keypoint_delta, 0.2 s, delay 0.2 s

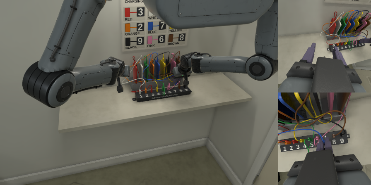R 226 633 1074, -15 86 49, 96 0 28, 7. L -81 510 930, 6 58 81, 100 0 -8, 60. Base. Camera 1514, 1 56 83, 100 -1 0

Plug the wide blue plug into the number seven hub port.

R497509504510502500497502496 L500500500500500500500500500 B500500500
